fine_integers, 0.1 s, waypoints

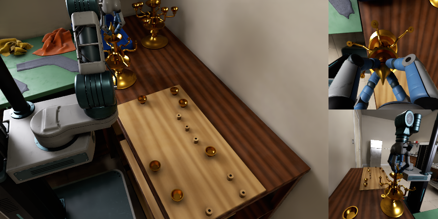R 362 403 286, 0 0 -100, 73 -68 0, 24, tips 0 -22 156, 21 0 156, 0 21 157, -22 0 156. Base. Camera 224 -656 853, 24 65 -72, 94 -35 -1
36233,40302,28603,-28782,-12537,-51,2387,0,-2167,15645,2096,0,15619,0,2120,15659,-2202,0,15625,0,0,0

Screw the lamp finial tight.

36236,40321,28587,-28728,-12663,-49,708,0,-1924,15497,1646,0,15370,0,1677,15412,-1765,0,15380,-11,5,13
